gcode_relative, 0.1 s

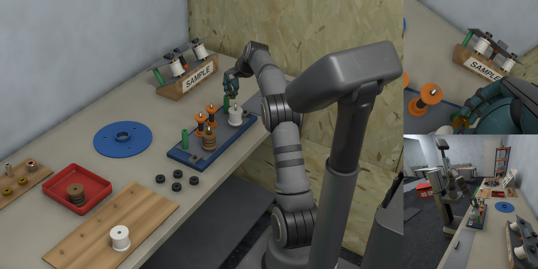R 488 -381 154, 0 4 -100, 89 -46 -2, 13, tips 13 26 104, 20 52 105, 5 51 105. Base. Camera -225 753 1012, 47 -64 -61, -81 -58 -2

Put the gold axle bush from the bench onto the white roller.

G91 G1 X-0.5 Y-0.6 Z-1.2 A0.1 B0.1 C-0.2 S0.5
